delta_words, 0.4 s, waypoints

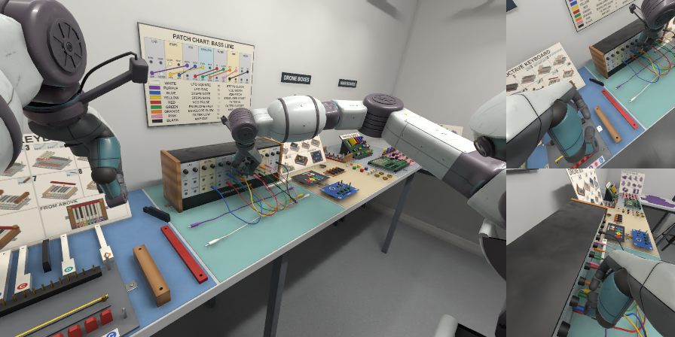R -28 353 808, -37 92 13, 76 22 62, 0, tips 25 45 133, 27 69 136, 9 56 79. L -214 214 344, 25 96 -9, 49 -21 -85, 8, tips 24 -38 133, 26 -79 136, 8 -54 93. Base. Camera 450, 3 36 93, 100 -7 0

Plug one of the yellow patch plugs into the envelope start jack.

R left 1 away 2 tipaway 0 open 1t500504498i501495497m500500500 L right 0 close 1t500500500i500500500m500500500 B500500500
